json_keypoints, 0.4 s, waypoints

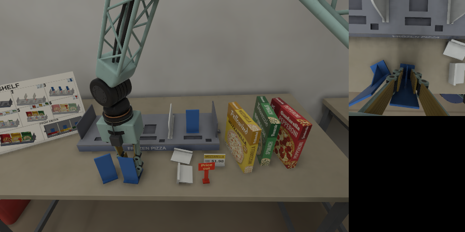R 726 -348 37, 0 0 -100, -100 8 0, 28. Base. Camera 494 153 625, 10 -82 -57, -100 -8 -6
{"arm": {"points": [725.9, -347.8, 157.4, 749.5, -350.1, 37.3, 701.7, -346.1, 37.4]}, "base": [0.0, 0.0, 0.000]}

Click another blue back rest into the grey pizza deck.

{"arm": {"points": [725.3, -348.8, 157.5, 735.6, -349.0, 37.5, 715.6, -347.3, 37.5]}, "base": [-0.2, 0.0, 0.000]}
